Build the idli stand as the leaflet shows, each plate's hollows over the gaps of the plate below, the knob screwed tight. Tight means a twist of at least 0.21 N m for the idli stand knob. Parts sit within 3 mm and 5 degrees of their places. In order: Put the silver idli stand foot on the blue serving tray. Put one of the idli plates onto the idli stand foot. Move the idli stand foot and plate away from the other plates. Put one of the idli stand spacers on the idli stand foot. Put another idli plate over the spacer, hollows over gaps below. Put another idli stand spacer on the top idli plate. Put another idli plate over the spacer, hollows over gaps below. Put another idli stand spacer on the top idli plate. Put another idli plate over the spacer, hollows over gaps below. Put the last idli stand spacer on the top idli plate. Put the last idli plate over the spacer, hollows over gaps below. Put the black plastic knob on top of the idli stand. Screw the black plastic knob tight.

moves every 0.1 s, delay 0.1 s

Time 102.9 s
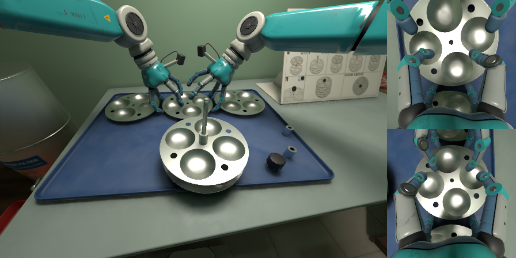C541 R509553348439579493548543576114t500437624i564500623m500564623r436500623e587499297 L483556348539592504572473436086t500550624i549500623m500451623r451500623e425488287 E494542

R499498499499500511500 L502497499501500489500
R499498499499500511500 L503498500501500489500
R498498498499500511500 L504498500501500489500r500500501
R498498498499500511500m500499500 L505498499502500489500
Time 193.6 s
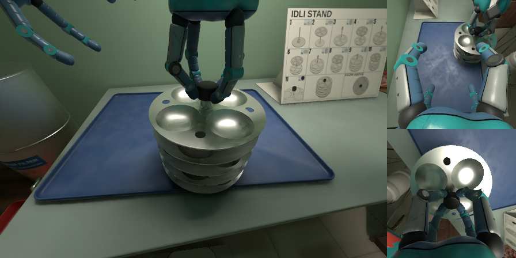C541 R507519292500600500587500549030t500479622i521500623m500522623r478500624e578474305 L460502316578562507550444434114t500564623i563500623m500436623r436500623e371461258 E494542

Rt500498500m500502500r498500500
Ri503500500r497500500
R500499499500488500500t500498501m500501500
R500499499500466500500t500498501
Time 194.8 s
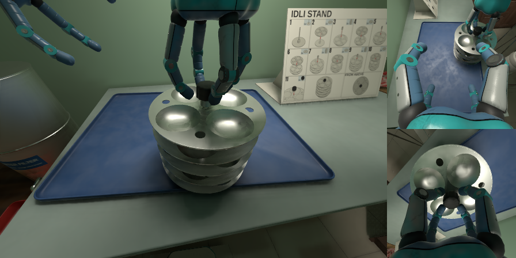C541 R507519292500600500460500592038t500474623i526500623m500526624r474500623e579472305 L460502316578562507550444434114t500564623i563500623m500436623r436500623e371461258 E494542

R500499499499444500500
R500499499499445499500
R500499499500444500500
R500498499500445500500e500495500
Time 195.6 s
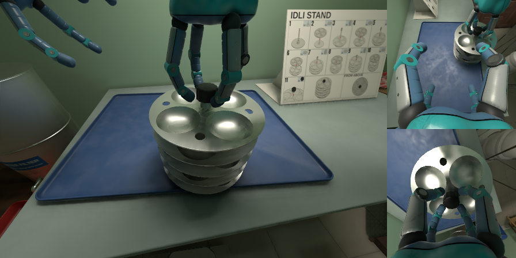C541 R507520292500600499412500453038t500474623i526500623m500526624r474500623e579470305 L460503316578562507550444434114t500564623i563500623m500436623r436500623e371462258 E494542

R500498499500445500500
R500498499500445500500 L500498499
R500498499500444500500
R500499499499445500500
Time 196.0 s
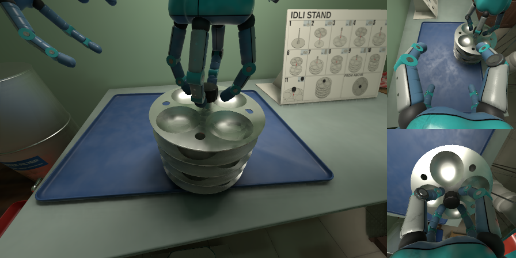C541 R507520292500600500476500403038t500474623i526500623m500526624r474500623e578469305 L460503316578562507550444434114t500564623i563500623m500436623r436500623e371462258 E494542

R500499499500445499500
R500499500500444500500
R500498499500445500500
R501499499500445500500
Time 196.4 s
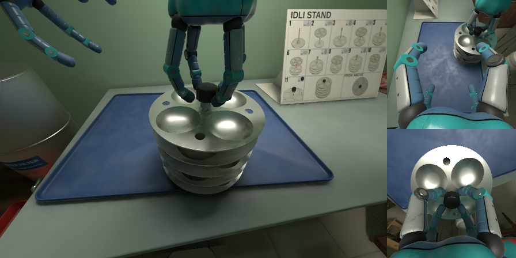C541 R507520292500600500555500417038t500474623i526500623m500526624r474500623e578469305 L460503316578562507550444434114t500564623i563500623m500436623r436500623e371462258 E494542

R501499499500445499500
R500499499500444499500
R500498499500457500500
R500498499500479500500
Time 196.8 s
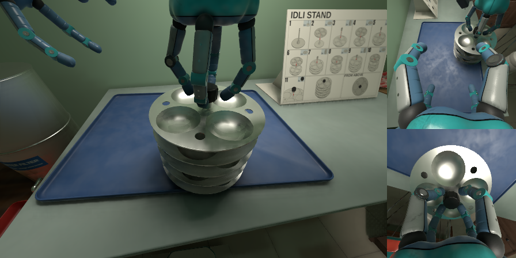C541 R507520292500600501599500484038t500474623i526500623m500526624r474500623e578468305 L460503316578562507550444434114t500564623i563500623m500436623r436500623e371462258 E494542

hold
R500499499
hold
Rt500505500i494500500m500494500r505500500
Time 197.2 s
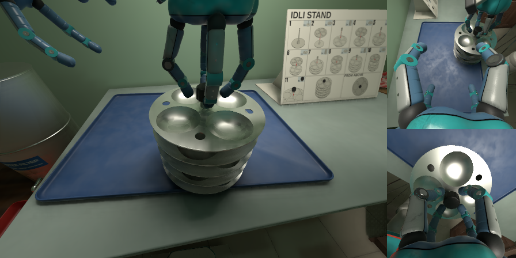C541 R507520292500600501600500503038t500474623i526500623m500526624r474500623e579468305 L460503316578562507550444434114t500564623i563500623m500436623r436500623e371462258 E494542

hold
Rt500505500i494500499m500494499
Rt500505500i494500499m500494499r505500500
Rt500501500i494500500m500499499r505500500
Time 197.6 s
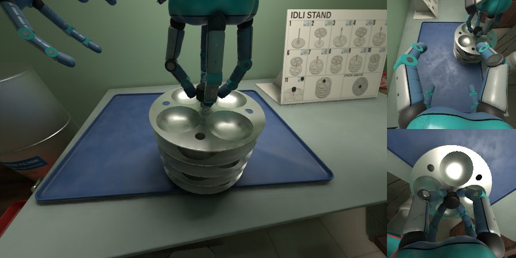C541 R507520292500600501600500503028t500479624i521500623m500521624r478500623e579468305 L460503316578562507550444434114t500564623i563500623m500436623r436500623e371462258 E494542

Rt500502499i499500499m500498499r501500499
Rt500510495i487500493m500485493r512500494
Rt500518491i476500486m500474486r523500487
Rt500523487i469500480m500468479r530500481
Ri470500481m500469480
R500500499
R500503499
R500504499500512500500
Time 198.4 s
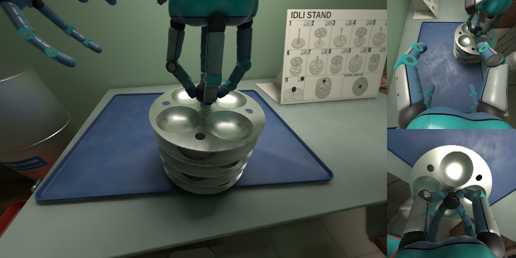C541 R507520292500600501600500503025t500481623i519500622m500519623r481500622e579468305 L460503316578562507550444434114t500564623i563500623m500436623r436500623e371462258 E494542

R500505499500534500500
R500505499500550500500
R500505499500555500500e499504500
R500505499500556500500e500504500
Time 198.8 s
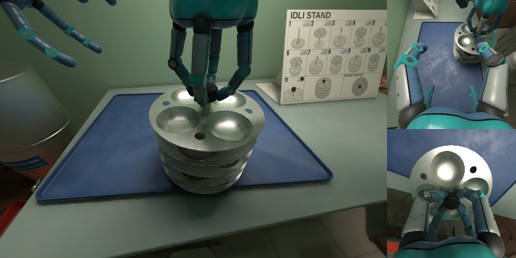C541 R507521292500600501592500461025t500481623i519500622m500519623r481500622e578469305 L460503316578562507550444434114t500564623i563500623m500436623r436500623e371462258 E494542

R500505499500557501500e501505500
R500505499500556501500
R500505499500556500500
R500505499500557500500
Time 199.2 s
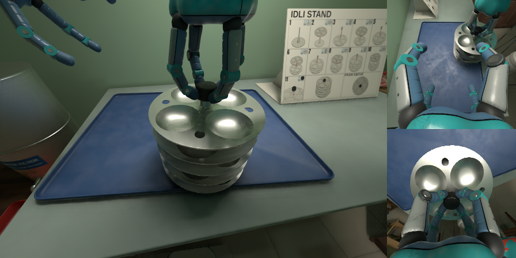C541 R507520292500600501534501406024t500481623i519500622m500519622r481500622e579469305 L460502316578562507550444434114t500564623i563500623m500436623r436500623e371461258 E494542

R500505499500556500500
R500505499500556500500
R500504499500556501500
R500504499500557501500
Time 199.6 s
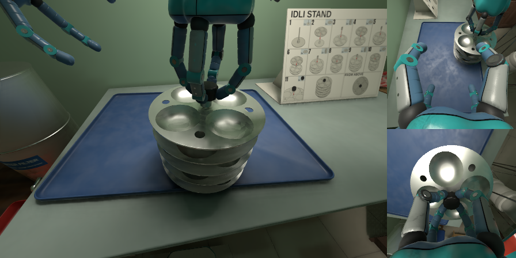C541 R507520292501600500454500411024t500481623i519500622m500519622r481500622e578470305 L460502316578562507550444434114t500564623i563500623m500436623r436500623e371461258 E494542

R500505499500556500500
R500505499500556500500
R500504500500556500500
R500504500500557500500
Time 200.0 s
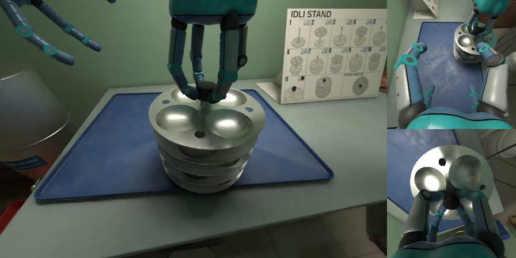C541 R507520292500600500403500474024t500481623i519500622m500519622r481500622e579472305 L460502316578562507550444434114t500564623i563500623m500436623r436500623e371461258 E494542

R500504500500557500500
R500504500500556500500
R500504500501556500500
R500504500501557500500
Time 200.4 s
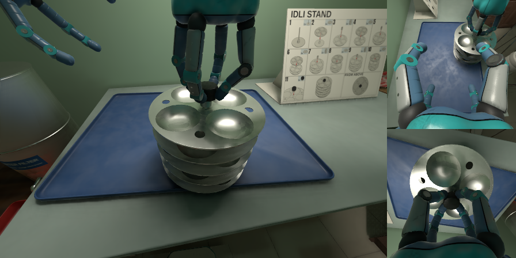C541 R507520292500600499416500554024t500481623i519500622m500519622r481500622e579474305 L460502316578562507550444434114t500564623i563500623m500436623r436500623e371461258 E494542

R500504500500556500500
R500504500500556500500
R500504499501557500500
R501504499501557500500
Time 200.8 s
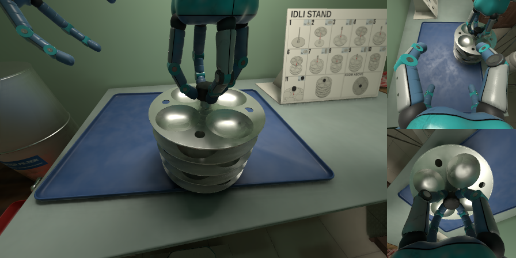C541 R507520292499600500483500598024t500481623i519500622m500519622r481500622e578476305 L460502316578562507550444434114t500564623i563500623m500436623r436500623e371461258 E494542

R501504500500556500500e500497500
R500504500500556500500e500492501
R501504499500556500500e500498500
R501502499500544500500e501501500
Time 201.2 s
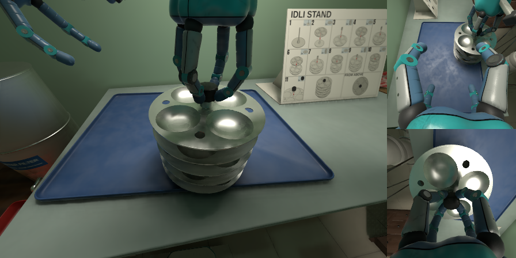C541 R507520292500600500561500579024t500481623i519500622m500519622r481500622e578475305 L460502316578562507550444434114t500564623i563500623m500436623r436500623e371461258 E494542

R501499499500522500500m500470481r528500483
R501498499
hold
hold
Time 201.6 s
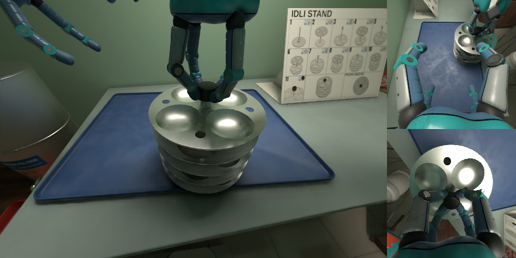C541 R507520292500600500587500549025t500481623i519500622m500519622r481500622e579474304 L460502316578562507550444434114t500564623i563500623m500436623r436500623e371461258 E494542

Rt500512494i484500492m500483492r515500493
Rt500501500i499500500m500499500r501500500
Rt500499500i501500500m500501500r499500500
Rt500498500i502500500m500502500r498500500
R500499499t500497499i503500499m500503499r497500499
Rt500497500m500503500r497500500
Rt500497500i502500500m500503500
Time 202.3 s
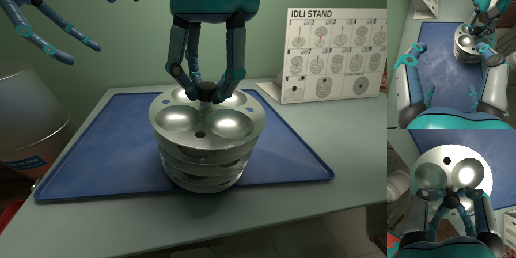C541 R507520292500600500587500549032t500477623i522500622m500523623r477500622e579474305 L460502316578562507550444434114t500564623i563500623m500436623r436500623e371461258 E494542

Ri502500500
R500499499500488500500t500498500i502500501m500502500r498500500
R500499499500466500500i502500501
R500498499500451500500
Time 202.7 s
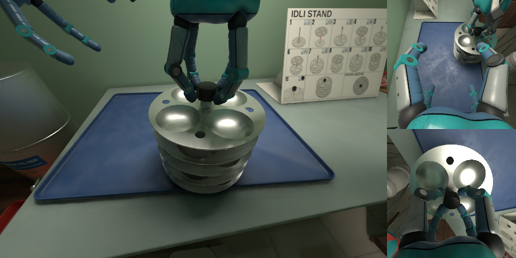C541 R507520292500600500579500561037t500475623i525500623m500525623r475500623e578474305 L460502316578562507550444434114t500564623i563500623m500436623r436500623e371461258 E494542

R500498499500446500500
R500499500500444499500i501500500r499500501
R500499500500444499500
R500499499499445500500
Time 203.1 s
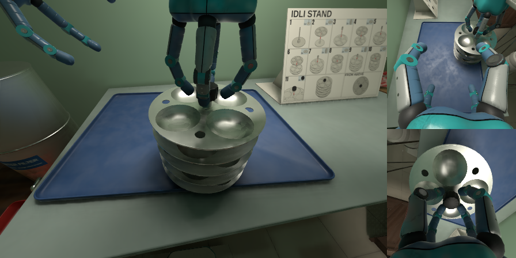C541 R507520292500600500510500599038t500474623i526500623m500526623r474500623e579473305 L460502316578562507550444434114t500564623i563500623m500436623r436500623e371461258 E494542

R500499499499445500500
R500499499500444500500
R500498499500444500500
R500498499500445499500
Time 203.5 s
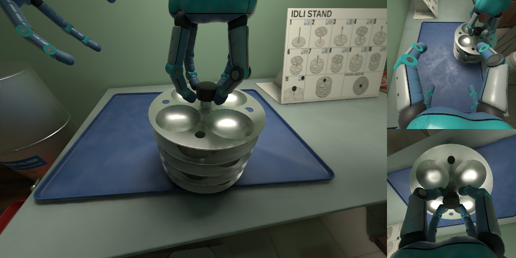C541 R507520292499600500434500575038t500474623i526500623m500526623r473500623e579472305 L460502316578562507550444434114t500564623i563500623m500436623r436500623e371461258 E494542

R500499499500445499500
R500499499500445500500
R500499499499445500500
R501499499500444499500
